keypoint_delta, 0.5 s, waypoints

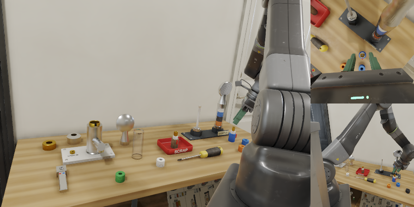R 396 310 960, -38 91 14, 36 0 93, 38. Base. Camera 415, 2 26 96, 100 -8 0

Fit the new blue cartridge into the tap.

R496536496501501510508500507 B500500500
